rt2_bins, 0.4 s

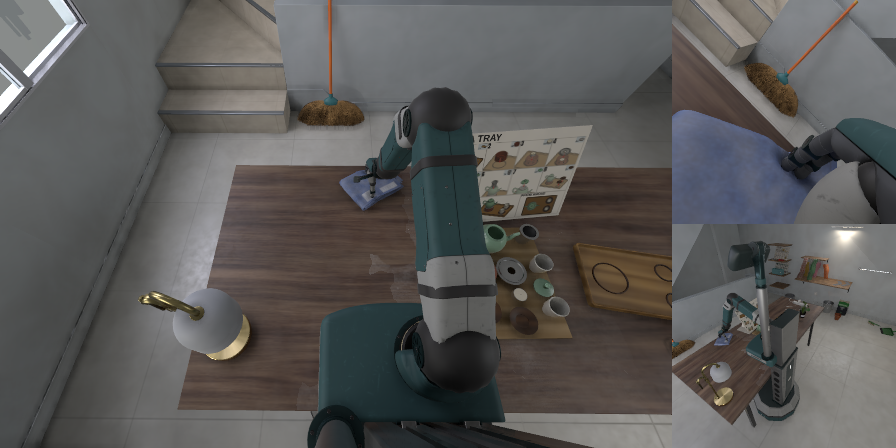R 657 49 25, -2 0 -100, 100 5 -2, 96, tips 16 -9 123, 21 101 125, 4 105 126. Base. Head 0 60. Camera 6 173 848, 50 0 -87, 0 -100 0

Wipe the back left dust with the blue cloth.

0 128 148 128 129 127 137 9 128 128 128 128 126 128 128 128 127 128 128 128 128 128
